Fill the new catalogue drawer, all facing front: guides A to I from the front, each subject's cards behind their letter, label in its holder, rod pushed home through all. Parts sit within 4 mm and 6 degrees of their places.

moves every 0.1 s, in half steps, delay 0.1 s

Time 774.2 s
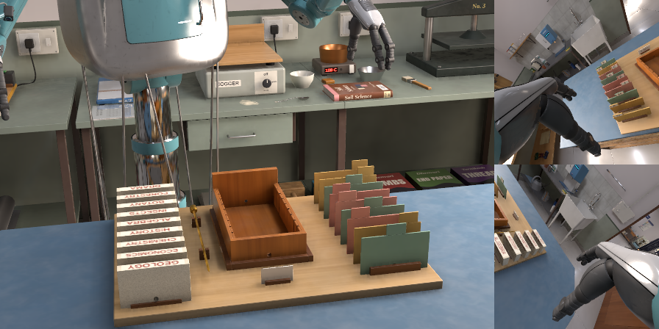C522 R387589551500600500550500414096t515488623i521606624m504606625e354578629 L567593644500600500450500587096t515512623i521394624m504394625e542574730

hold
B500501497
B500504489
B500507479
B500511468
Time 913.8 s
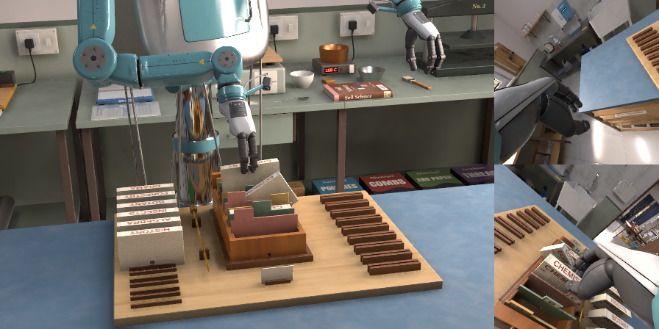C522 R498639601506600501513500401013t516532624i524560625m505562625e418587625 L607607683500600500437500578029t515475624i521431625m504431625e578538770

R496516499
R498516499
R504518501499500504500e513500499
R507520500498500509500e523500499
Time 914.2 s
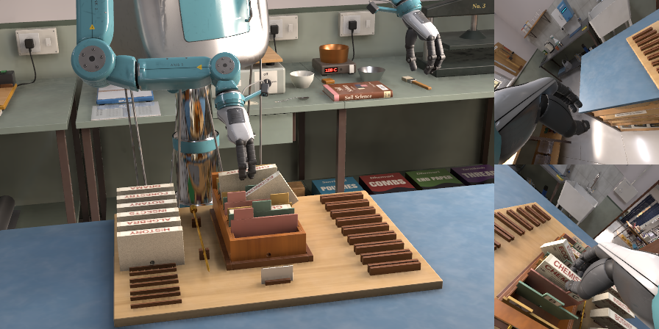C522 R497642600506600501513500401013t516532624i524560625m505562625e418587626 L607607683500600500437500578029t515475624i521431625m504431625e578538770

R509520502498500509500e525500503
R506520502498500506500e521502505
R504512501499500504500
R502506501
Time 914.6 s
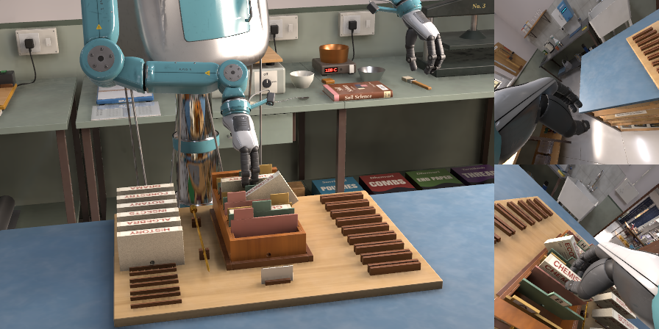C522 R499647601500600500513500401013t516533624i524560625m505562625e422587626 L607607683500600500437500578029t515475624i521431625m504431625e578538770

hold
hold
hold
Rt503518494i498489496m500493497
Rt500499500i500499500m500499500
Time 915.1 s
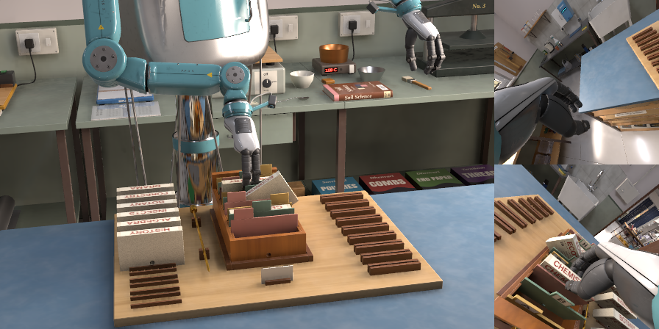C522 R499647601499600500513500401014t516532624i524561625m505562625e423587627 L607607683500600500437500578029t515475624i521431625m504431625e578538770

R499494502i500501500m500501500
R499484502t500499500i500502500m500502500
R498462499t500500499i500502500m500503500
R493446490t500498500i500503500m500503500
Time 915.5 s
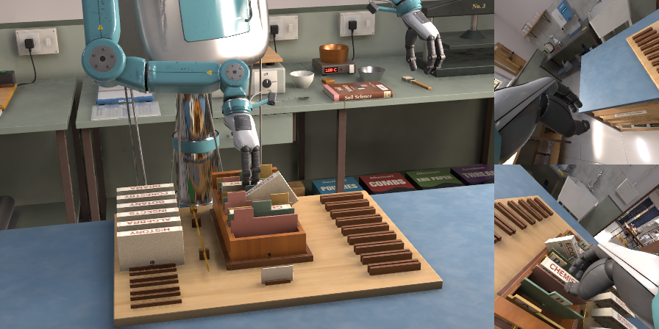C522 R499645601499600500513500401018t516530624i524562625m505563625e423587626 L607607683500600500437500578029t515475624i521431625m504431625e578538770

R468456462t499497500i499503500
R445478437500498500500i498503500e443478463
R428496422i497502501m499501500e431472459
R426504418500498500500e430468466
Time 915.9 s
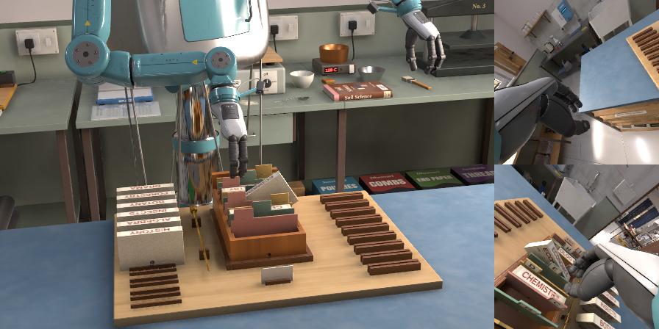C522 R491637592499600500514500401023t516527624i523566625m505566625e416585621 L607607683500600500437500578029t515475624i521431625m504431625e578538770

R428508420500498500500e434468471
R428506420501498498500e437464474
R425508420501498498500e441464476
R423508419500498500500e447462478
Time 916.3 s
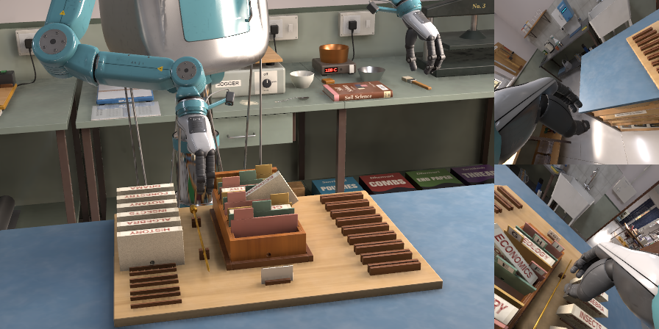C522 R475639575500600500516500401024t516527624i521567626m504567625e402578615 L607607683500600500437500578029t515475624i521431625m504431625e578538770

R426510418500498500500e454464481
R431516425498498499500e466470485
R453542448
R476564475
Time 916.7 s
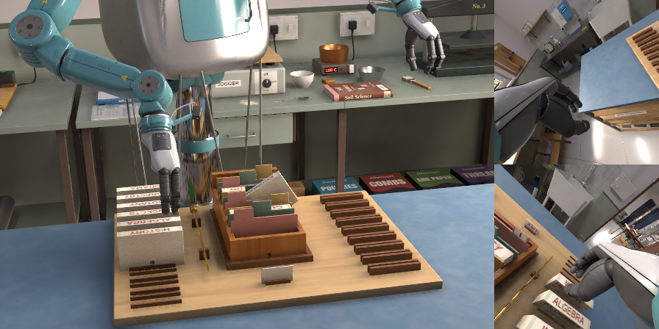C522 R460642558500600500517500401024t516527624i521567626m504567625e392570611 L607607683500600500437500578029t515475624i521431625m504431625e578538770

R493564492
R500548500t500500501
R500526500500500500500
R499508502
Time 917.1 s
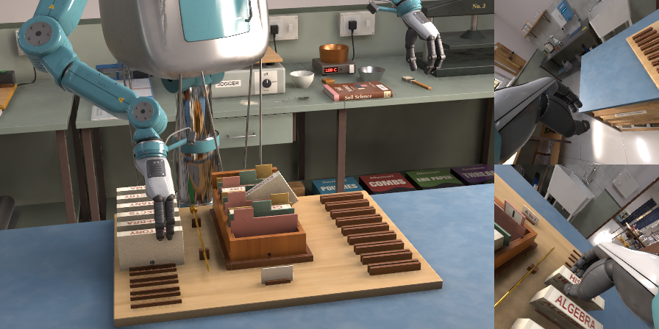C522 R458654556500600500517500401025t515527624i521567626m504567625e396574613 L607607683500600500437500578029t515475624i521431625m504431625e578538770

hold
hold
Rt500504500i500495500m500497500
Rt500506500i500493500m500495500
Ri500493500m500495500
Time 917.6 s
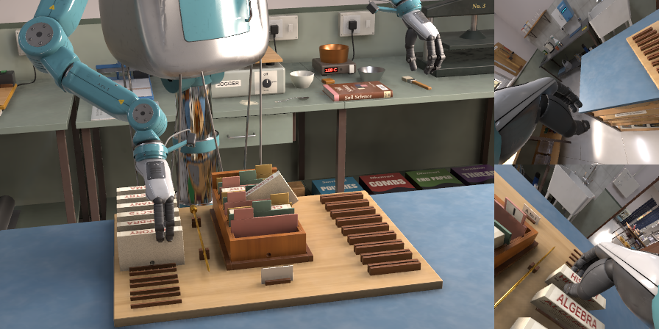C522 R458654557500600500517500401023t516528625i521566626m504566625e396574613 L607607683500600500437500578029t515475624i521431625m504431625e578538770

Rt500501500i500497500m500495500
Rt500508498i500493498m500498499
Rt502523492i499484494m501494497
Rt504536484i498476490m501490495
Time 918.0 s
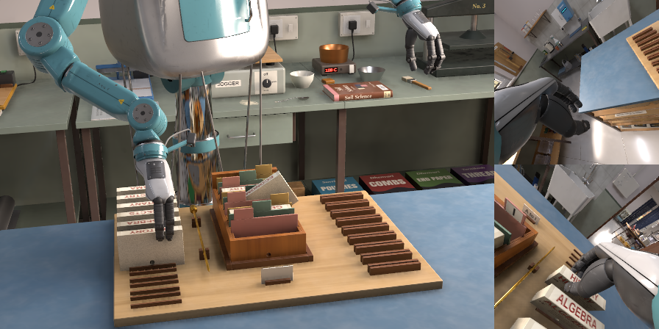C522 R458654556500600500517500401017t515530625i521561626m504562626e396574613 L607607683500600500437500578029t515475624i521431625m504431625e578538770

Rt505539481i498474488m501488495
Ri500473487m500488494
hold
hold
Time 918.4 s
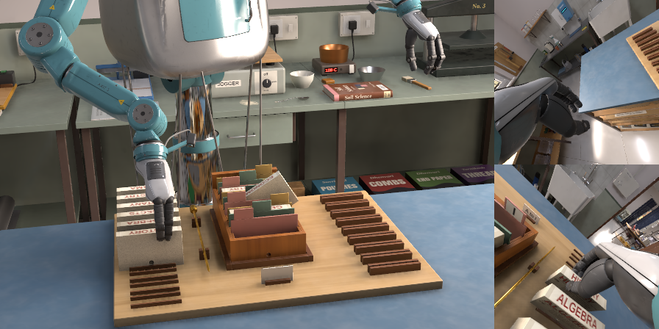C522 R458654556500600500517500401013t514533624i520561626m505562625e396574613 L607607683500600500437500578029t515475624i521431625m504431625e578538770

Rt507537482
hold
Rt508537482
hold
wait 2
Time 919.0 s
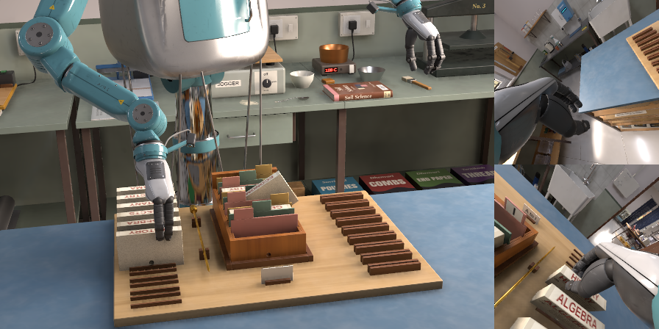C522 R458654556500600500517500402013t515532624i519561626m504561625e396574613 L607607683500600500437500578029t515475624i521431625m504431625e578538770

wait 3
R500470500
R503438500
R507412500
R515398503e477462473
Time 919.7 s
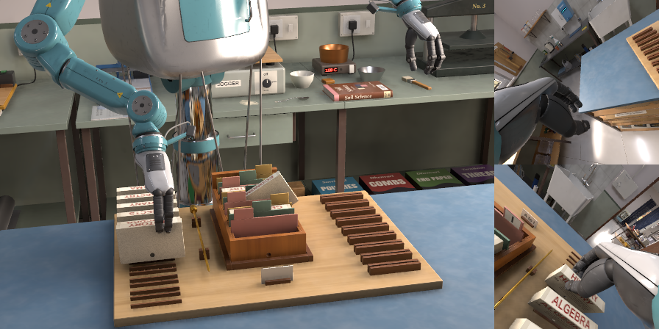C522 R459648556500600500517500401013t517532625i520561626m504560624e393572612 L607607682500600500437500578029t515475624i521431625m504431625e578538770

R532396506
R553406509
R577430514502500504500
R596456518501500506500
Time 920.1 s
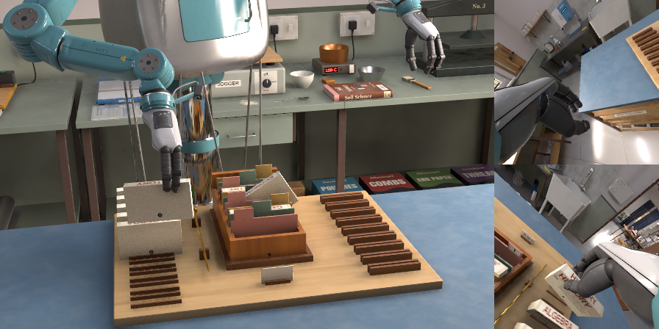C522 R465628558500600500517500401013t518532625i519561626m504559624e392566607 L607607683500600500437500578029t515475624i521431625m504431625e578538770

R608478522500500507500
R609490523500500507500
R609494523501500508500e616510498
R608494522501500508500e616500501
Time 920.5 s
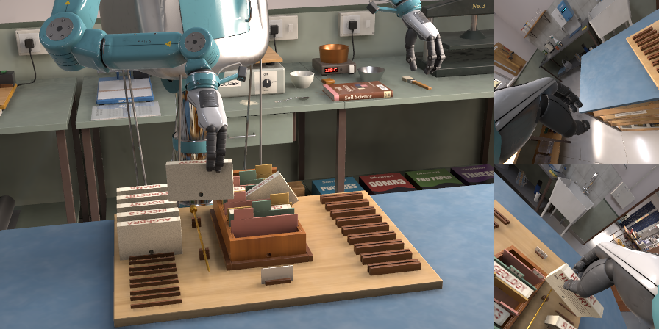C522 R486622562496600500517501401013t519532625i519561626m504559624e413572605 L607607683500600500437500578029t515475624i521431625m504431625e578538770

R608496522500500507500e616494508
R601502522498500506500
R573514516499500504500
R540524510
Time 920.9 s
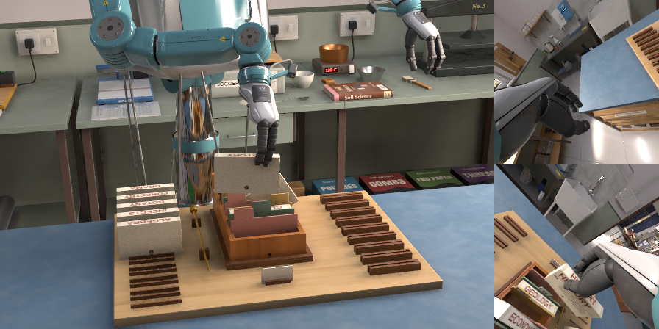C522 R509621567490599501517502401013t519532625i519561626m504559624e437571607 L607607682500600500437500578029t515475624i521431625m504431625e578538770

R515520503
hold
R500502500
hold
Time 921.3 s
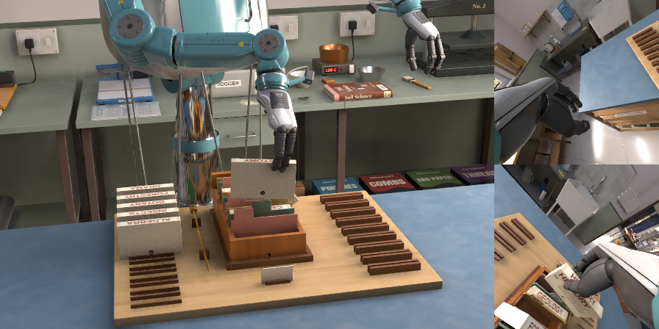C522 R514625568489599501517503401013t519532625i519561626m504559624e443571609 L607607682500600500437500578029t515475624i521431625m504431625e578538770

hold
hold
R498498499500490503500
R498498499500480503500
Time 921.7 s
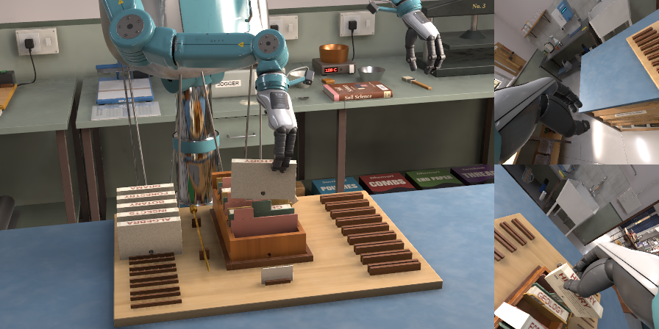C522 R514625568489599501517503401013t519532625i519561626m504559624e443571609 L607607683500600500437500578029t515475624i521431625m504431625e578538770

R500498497500478503500
R500500497500480503500
R501498498500486503500
R500500500
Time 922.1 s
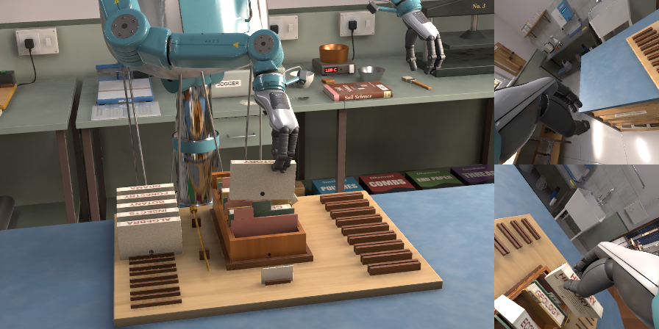C522 R514625567487599499531503405013t519532625i519561626m504559624e441570608 L607607683500600500437500578029t515475624i521431625m504431625e578538770

R500508500
R500520500
R500528500
R499530502
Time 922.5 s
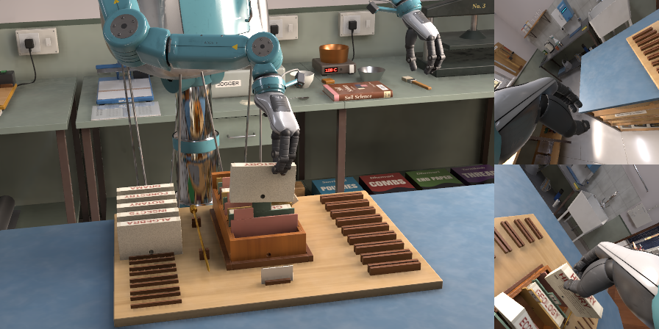C522 R514627567486599499533504406013t519532625i519561626m504559624e441571608 L607607683500600500437500578029t515475624i521431625m504431625e578538770

R499530502
R500530500
R502528501
R500526500
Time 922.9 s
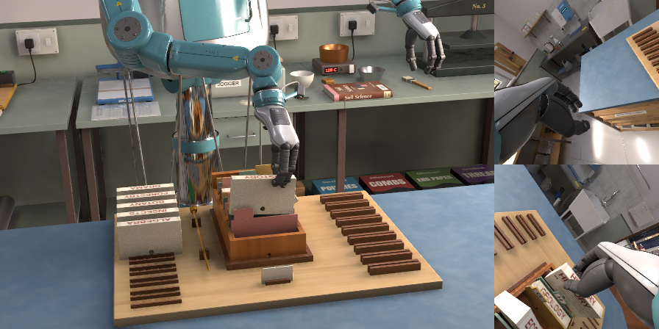C522 R514634567486599499533504406013t519532625i519561626m504559624e442572610 L607607683500600500437500578029t515475624i521431625m504431625e578538770

R500518500
R500510500
hold
hold
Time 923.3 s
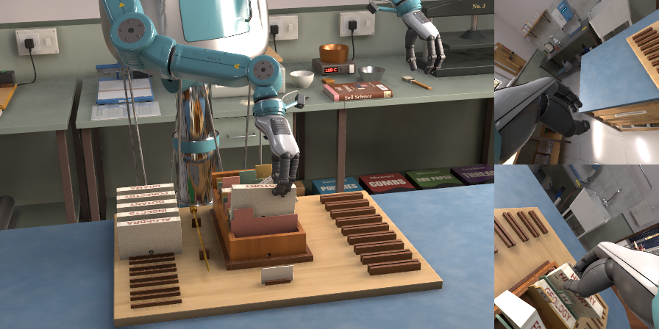C522 R514638567486599499533504406013t519532625i519561626m504559624e443573611 L607607683500600500437500578029t515475624i521431625m504431625e578538770

hold
R500506500
R502512501497500500500
R504516501
R506514502500500500500
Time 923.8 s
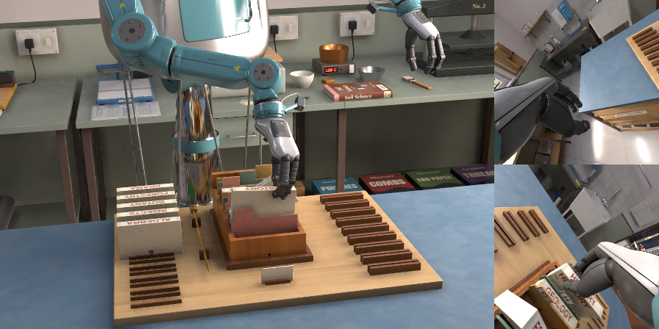C522 R514639567486599498533503406013t519532625i519561626m504559624e443573612 L607607683500600500437500578029t515475624i521431625m504431625e578538770

R504514501
R502514501
R496516499501500496500
R491518498502500491500
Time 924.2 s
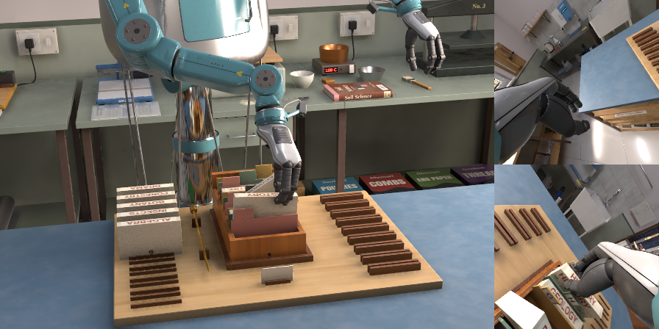C522 R515643568486599498533503406013t519532625i519561626m504559624e445573613 L607607683500600500437500578029t515475624i521431625m504431625e578538770

R490518497502500491500
R494518498502500491500
R497514500
hold
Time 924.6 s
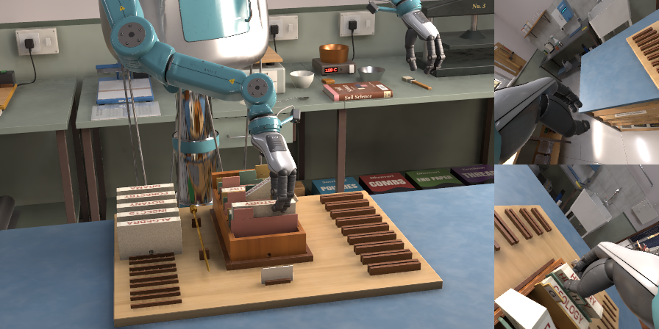C522 R513647567493600500533502406013t519532625i519561626m504559624e442575614 L607607682500600500437500578029t515475624i521431625m504431625e578538770

R500502500
hold
hold
R500500500500500500500t502529488i500479492m500493497
Rt501510497i500493498m500498499
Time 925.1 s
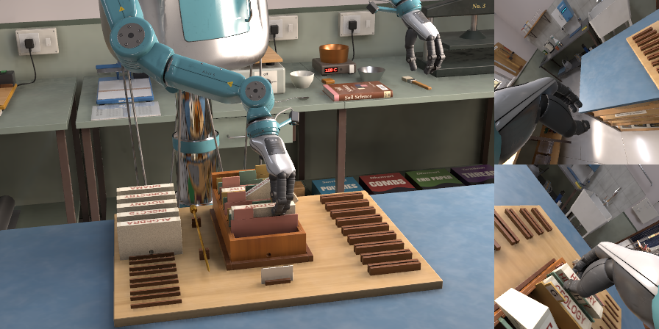C522 R513647567493600500533502406013t519532625i519561626m504559624e442575614 L607607683500600500437500578029t515475624i521431625m504431625e578538770

R499494502t500499500i501500500m500501500
R498484503t500499500i501501500
R497462500t500499500i500501500m500502500e481492481
R490444497t500499500i500502500m500502500
